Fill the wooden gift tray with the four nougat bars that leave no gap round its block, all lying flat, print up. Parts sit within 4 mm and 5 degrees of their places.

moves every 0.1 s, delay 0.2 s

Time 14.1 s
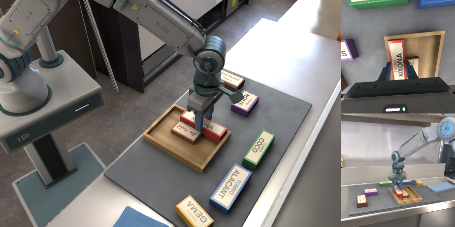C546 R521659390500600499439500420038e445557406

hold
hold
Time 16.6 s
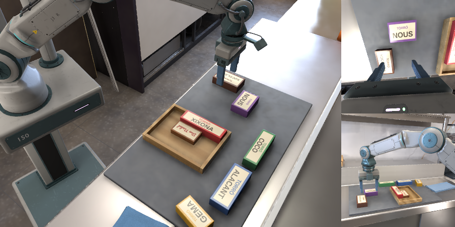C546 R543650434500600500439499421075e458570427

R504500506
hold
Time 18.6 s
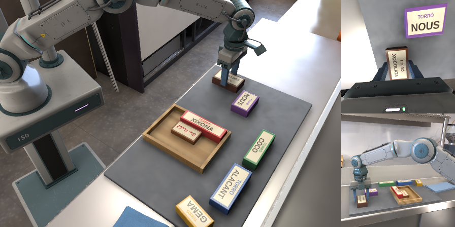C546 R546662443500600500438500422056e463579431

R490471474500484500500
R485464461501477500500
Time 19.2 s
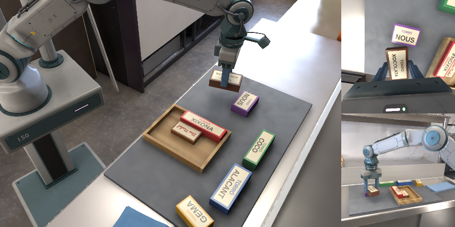C546 R540648425500600500472500404056e456567421

R477499443500464501500
R477500443500464501500
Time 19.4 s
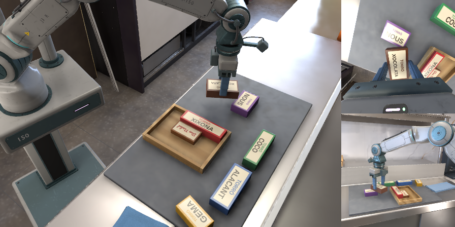C546 R535647414500600500496500400056e452563414

R478500443500464501500
R478501444500465501500
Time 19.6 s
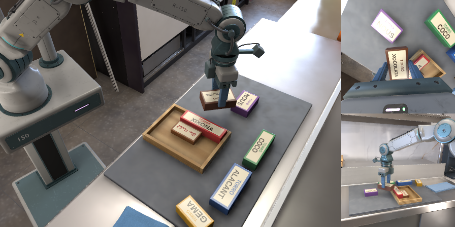C546 R531647402500600500522500402056e449560407

R478504446501466501500
R480506450501469500500
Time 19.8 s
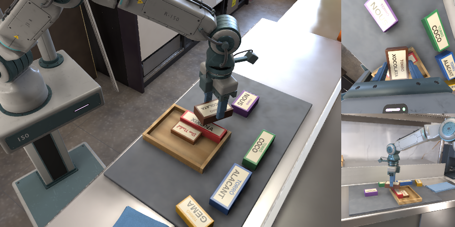C546 R526647390500600500546500411056e445559400

R485507462500476500500
R490507475499483500500
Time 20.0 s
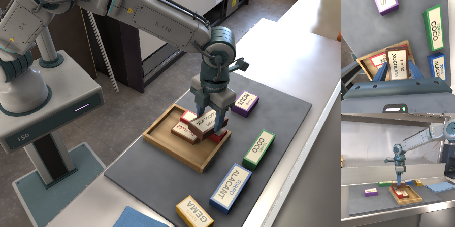C546 R522648379500600501566501425056e442558393

R495505488
R498503495500497500500
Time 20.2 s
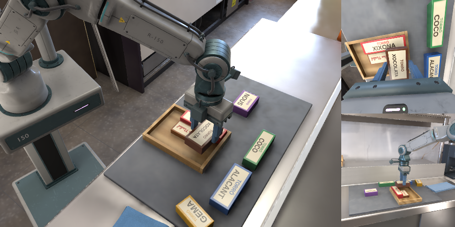C546 R519650372500600500577500436056e439559388

hold
hold
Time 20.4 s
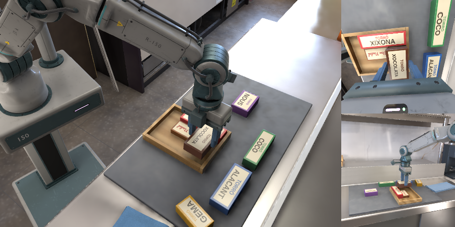C546 R519651370500600500579500439056e439559386

hold
hold
hold
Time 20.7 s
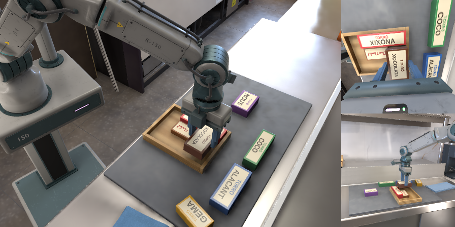C546 R519651370500600500580500440056e439559386

R500501500501499499500
R501502500
R501504500501499499500
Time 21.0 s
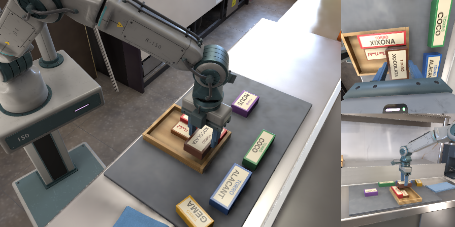C546 R519651370500600500580500440056e439559386

R500504500
R499505500
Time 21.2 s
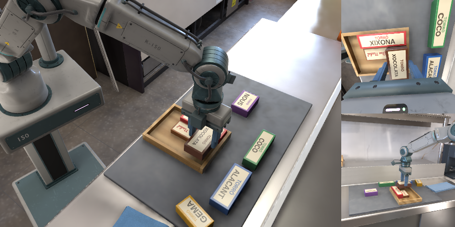C546 R519652370501600501580500440056e439560385

R499505500
R500505500
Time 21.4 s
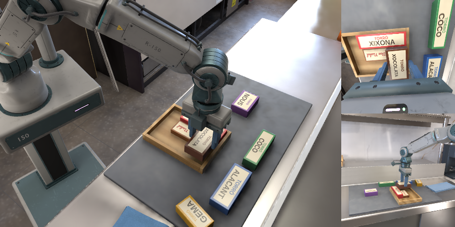C546 R519653370501600501581500441056e439560385

R500504500
R500504500
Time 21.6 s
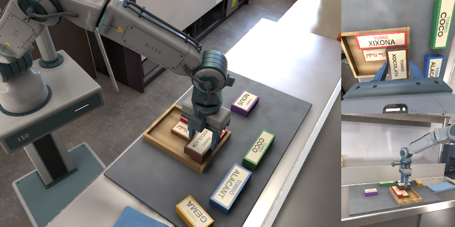C546 R519654370501600501581500441056e439560385

R500505500
R500505500
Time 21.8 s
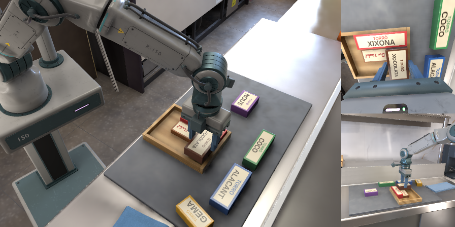C546 R519655370501600501581500441056e439561385

R499505500
R499505500
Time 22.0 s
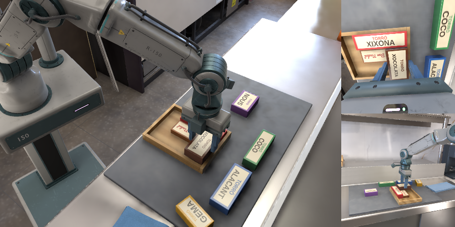C546 R519656370501600501580500441056e440561385

R499505500
R500505500
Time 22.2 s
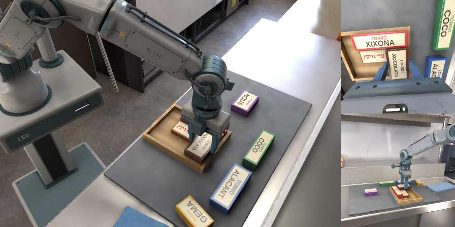C546 R519657370502600501580499441056e440561384

R500505500
hold
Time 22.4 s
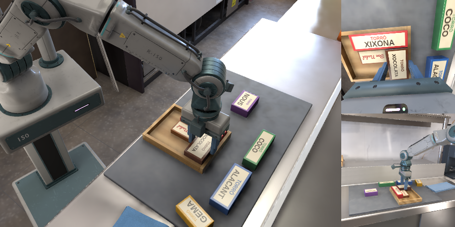C546 R519658370502600501580499441056e440562384

hold
R500500500501500500510
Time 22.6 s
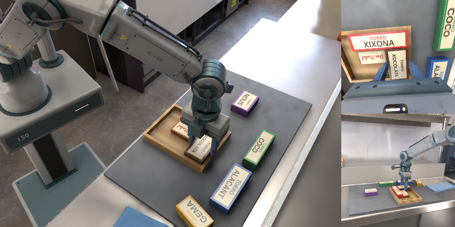C546 R519659370502600501581499441056e441562384

hold
R499499500
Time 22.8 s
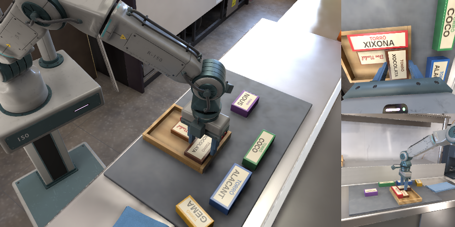C546 R519659370502600501581499441059e441562384

hold
hold
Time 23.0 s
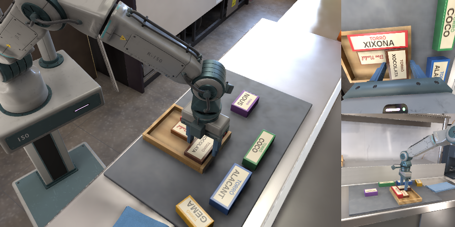C546 R519659370502600502581500441066e440562384

R500500500
hold
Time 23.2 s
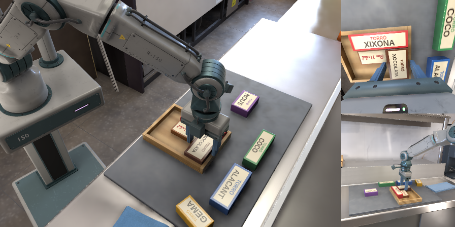C546 R519659370502600502581500441066e440562384

hold
R500495500
R500488499
R502480496
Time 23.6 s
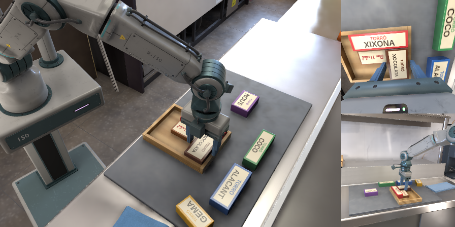C546 R519659370502600502581500441066e440562384

R505476490500500500503
R511481479
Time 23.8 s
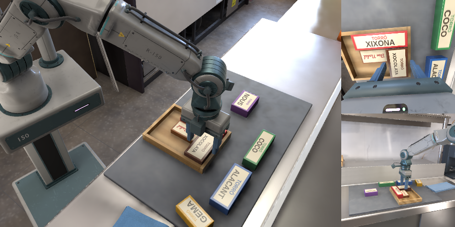C546 R519656370502600502581500441066e440561384

R516489468500500501500
R521498458499500501500
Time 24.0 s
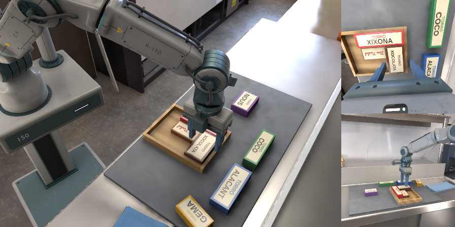C546 R520651367502600502581500441066e439561384

R524502455499500501500
R523503457499500501500
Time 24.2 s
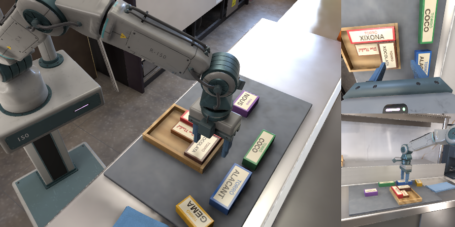C546 R524649360501600502581500441069e441564382

R520503462
R514502473498500500500
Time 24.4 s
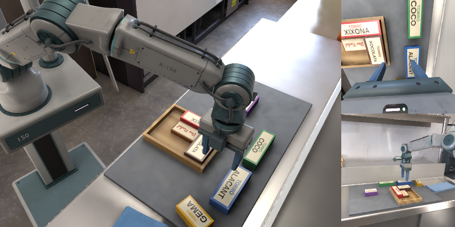C546 R529650350500600502580501441069e446572378

R508501484
R504500494
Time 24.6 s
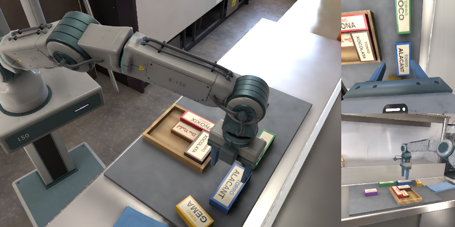C546 R533650343500600501580501441069e451582376

R501500498
hold
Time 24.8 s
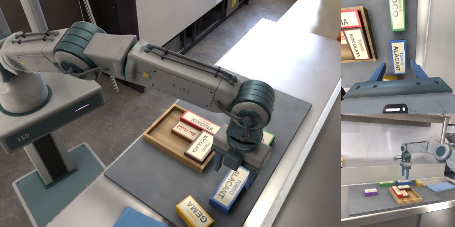C546 R534650340500600500580500441069e453587376

hold
R500507500
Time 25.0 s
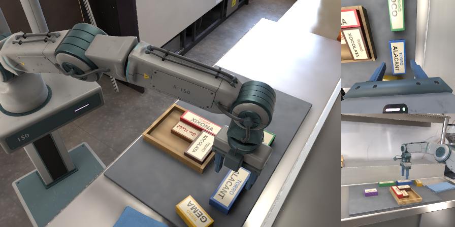C546 R534651340500600500580500441069e454588376

R501515500
R501521500500501500500
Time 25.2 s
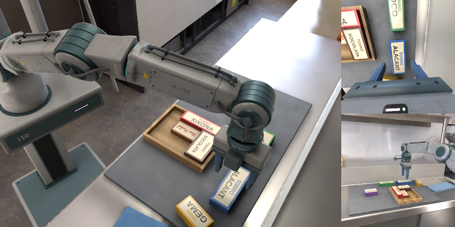C546 R534651340500600500580500441069e454588376

R501521500
R500517500
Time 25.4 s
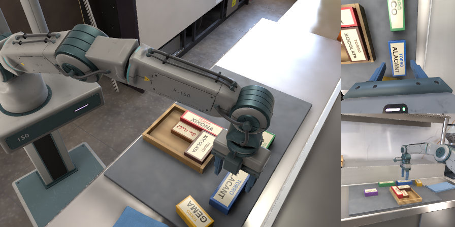C546 R534654340500600500580500440069e454589375

R500512500
R500505500
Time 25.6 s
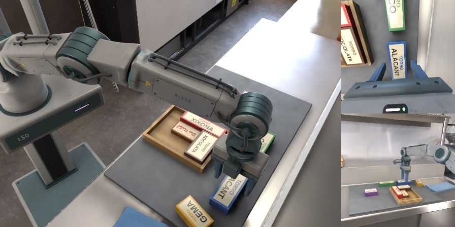C546 R535659340500600500580500440069e454590375

hold
hold
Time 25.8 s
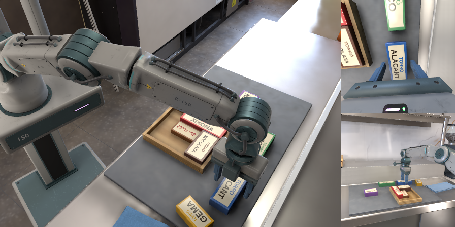C546 R535661340500600500580500440069e454591375

R500500500500500500471
R500500500
hold
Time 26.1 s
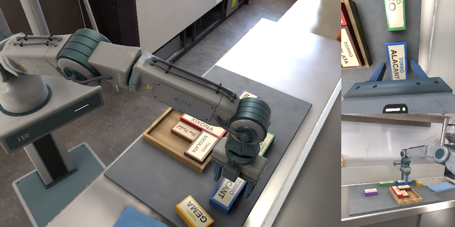C546 R535661340500600500580500440069e454591375

hold
hold
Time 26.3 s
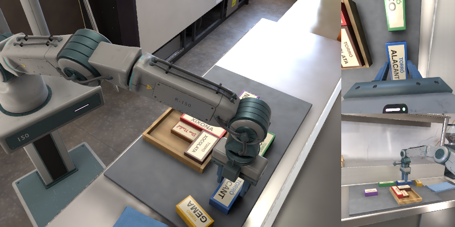C546 R535661340500600500580500440050e455591375

hold
R497492502500503500500
R493484506500508500500
R486471514500516500500
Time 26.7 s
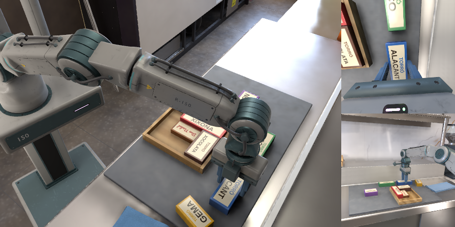C546 R535661340500600500580500440050e455591375

R479464521500524500500
R474469526500531499500
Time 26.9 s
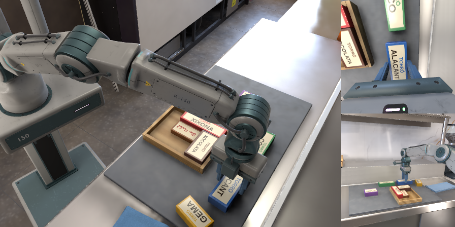C546 R534658341500600500577500436050e453588375

R470481529500535499500
R469492531500537500500
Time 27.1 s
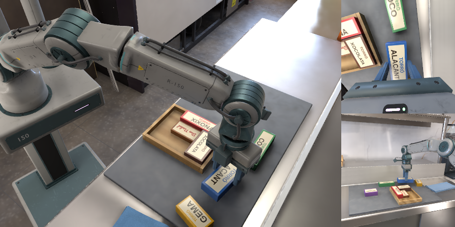C546 R530651346500600500566500425050e449578377

R470496532501537500500
R470499532501536500500
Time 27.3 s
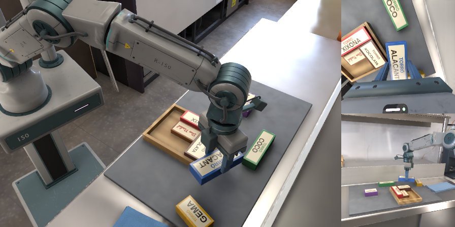C546 R524647352501600500545499411050e443567381

R469501531500536500500
R470503531500537500500
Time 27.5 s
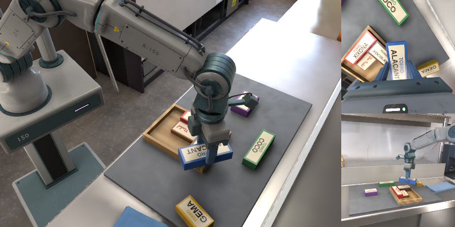C546 R518647358501600500520500402050e439559386

R471505531500536500500
R473506529500533500500
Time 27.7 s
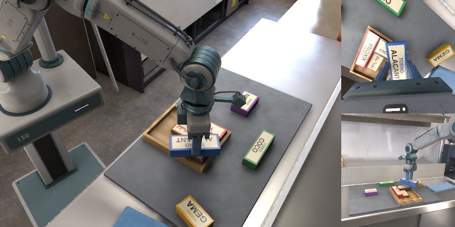C546 R511647365501600500495500400050e435553391

R476506525500529500500
R483504518500521500500
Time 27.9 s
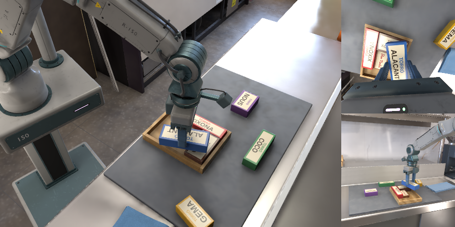C546 R505648371501600500469500405050e431549396

R490502510501513500500
R496500504
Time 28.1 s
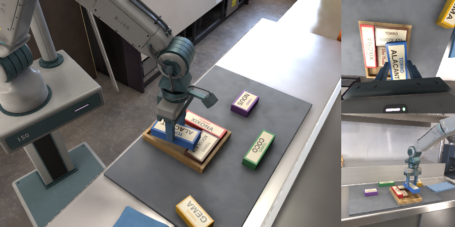C546 R500650376501600500450500414050e429546400

R498500501
hold
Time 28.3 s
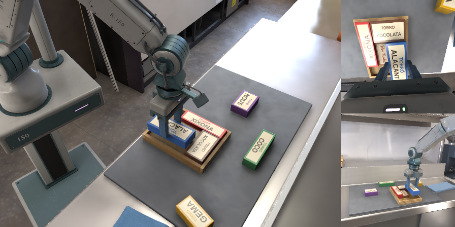C546 R498650379501600500441500419050e427544402

hold
hold
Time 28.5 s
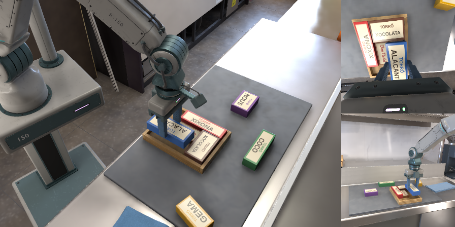C546 R497651379500600500440501420050e427544402

R499501500500500501500
R499502500501500501500
R499504499
R500505499
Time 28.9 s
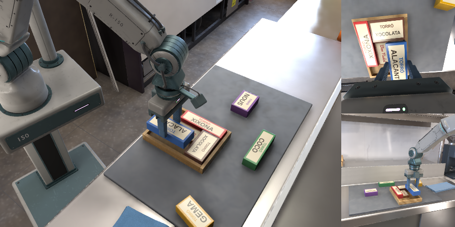C546 R497651379500600501440500420050e427544402

R500505500
R500505500
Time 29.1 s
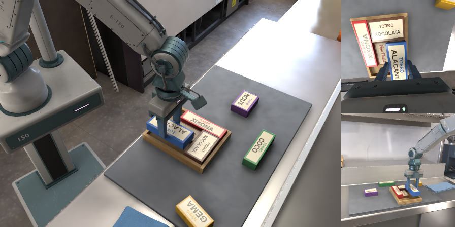C546 R497652379499600501440501420050e428545402

R499505500
R499505500
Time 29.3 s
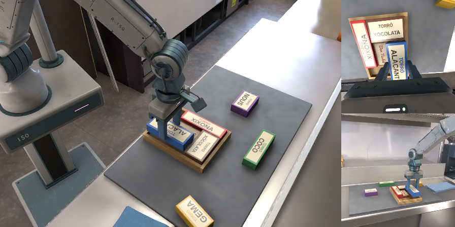C546 R497653379499600501440501420050e429545401

R500504500
R500505500
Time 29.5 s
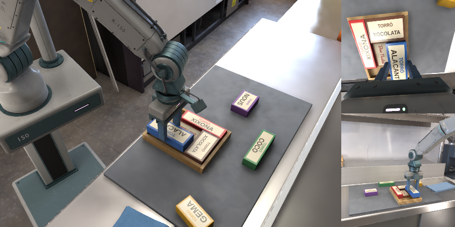C546 R497654379499600501440501420050e429545401

R500505500
R500505500
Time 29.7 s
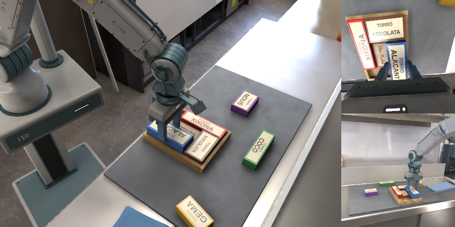C546 R497655379499600501440501420050e429546401

R500505500
R499505500
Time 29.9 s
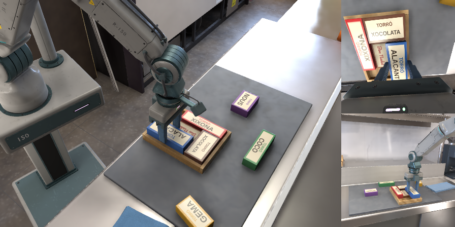C546 R497656379500600501440501420050e430546401

R499505500
R500504500
